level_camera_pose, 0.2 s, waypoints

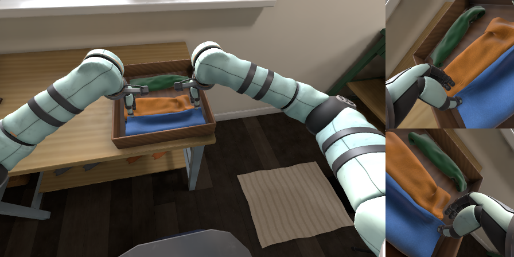R 29 440 386, 4 97 -23, -18 24 95, 25, tips 13 21 105, 18 58 105, 4 58 105. L -175 440 346, 4 97 -23, 18 -24 -95, 25, tips 13 -20 104, 18 -58 105, 4 -58 105. Base. Camera 491, 4 84 54, 100 -5 0
R507610346504597477482524595025t500500500i500500500m500500500 L456610337504597477518476405025t500500500i500500500m500500500 B500500500

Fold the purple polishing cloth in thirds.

R507603347504598481482520596025i500499500 L456603337503598481518480404026
